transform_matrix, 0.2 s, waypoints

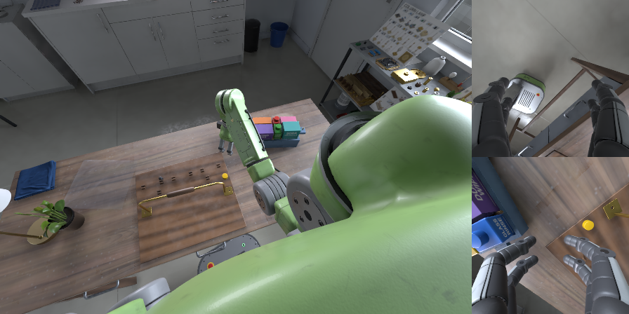R 483 -230 124, 4 1 -100, -63 78 -2, 44, tips 19 -30 146, 18 30 147, -18 30 147, -18 -29 147. L 63 598 124, 0 0 -100, 89 45 0, 126, tips 18 74 147, 18 -74 147, -18 -74 147, -18 74 147. Base. Head -30 60. Camera 89 -32 782, 43 -25 -87, -50 -87 0
right matrix: -0.779 -0.626 0.040 0.483 -0.626 0.779 0.012 -0.230 -0.039 -0.015 -0.999 0.124; gripper: 0.044; thumb: 0.019 -0.030 0.146; index: 0.018 0.030 0.147; middle: -0.018 0.030 0.147; ring: -0.018 -0.029 0.147
left matrix: -0.450 0.893 0.000 0.063 0.893 0.450 0.000 0.598 0.000 0.000 -1.000 0.124; gripper: 0.126; thumb: 0.018 0.074 0.147; index: 0.018 -0.074 0.147; middle: -0.018 -0.074 0.147; ring: -0.018 0.074 0.147
base: 0.000 0.000 0.000
head: -0.523 1.047

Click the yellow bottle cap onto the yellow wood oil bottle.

right matrix: -0.730 -0.683 0.030 0.456 -0.683 0.731 0.018 -0.195 -0.035 -0.007 -0.999 0.101; ring: -0.018 -0.029 0.146
left matrix: -0.450 0.893 0.000 0.063 0.893 0.450 -0.001 0.598 0.000 -0.001 -1.000 0.124
